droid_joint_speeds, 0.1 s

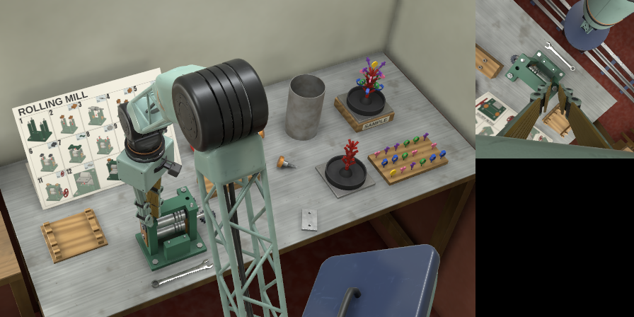R joints 90 17 123 0 40 148, 34 -573 182, 0 0 -100, 85 53 0, 21. Torso joints 33. Base. Camera 411 469 1611, -34 -58 -74, -88 47 4

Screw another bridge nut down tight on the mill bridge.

[0.00, -0.01, 0.01, 0.00, 0.00, -1.51, 0.88, 0.000, 0.000, 0.000, 0.00]
